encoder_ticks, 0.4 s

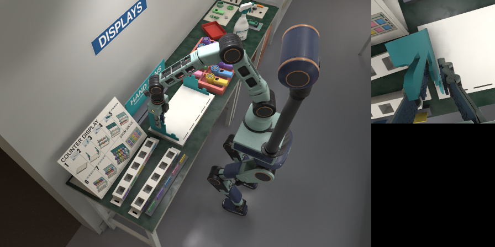R joints -21 27 9 99 -5 54 33, 474 230 114, 1 0 -100, -2 -100 0, 22. Torso joints 292. Base. Camera -27 914 1266, 27 -52 -81, -89 -46 0
1814,2358,2150,3175,1988,2658,2423,22,292,0,0,2048

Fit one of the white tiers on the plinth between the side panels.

1814,2348,2150,3167,1989,2676,2422,22,292,0,0,2048
